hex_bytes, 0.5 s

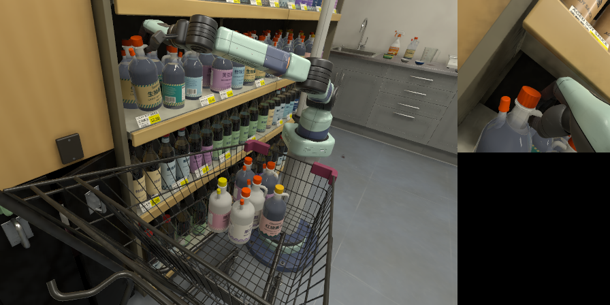R -252 152 839, -55 73 41, -58 -69 43, 0, tips 13 45 122, 21 52 124, 5 59 123, -12 52 121, -28 55 109. Camera 1311, 5 51 86, 100 -9 0

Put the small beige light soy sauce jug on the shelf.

7FA8219D19458027EFFFF8108027FF800800800800800800800800800800800800
